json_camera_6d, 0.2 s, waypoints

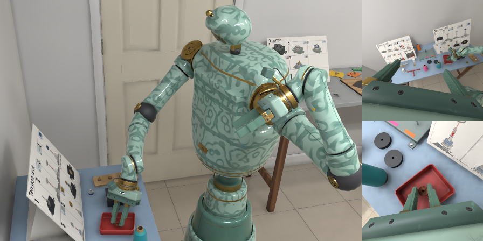R -224 357 1448, -25 97 1, -92 -24 31, 24. L 150 19 1044, -82 55 13, 5 -15 99, 110. Base. Camera 1075, 5 -86 -50
{"right": {"position": [-0.224, 0.357, 1.448], "rotation": [-0.306, -0.067, -0.950, -0.918, -0.242, 0.313], "gripper": 0.024}, "left": {"position": [0.150, 0.019, 1.044], "rotation": [-0.565, -0.820, -0.095, 0.054, -0.151, 0.987], "gripper": 0.110}, "base": [0.000, 0.000, 0.000]}

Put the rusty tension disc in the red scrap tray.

{"right": {"position": [-0.225, 0.359, 1.450], "rotation": [-0.305, -0.069, -0.950, -0.918, -0.242, 0.313], "gripper": 0.020}, "left": {"position": [0.150, 0.019, 1.044], "rotation": [-0.565, -0.820, -0.094, 0.055, -0.151, 0.987], "gripper": 0.110}, "base": [0.000, 0.000, 0.000]}
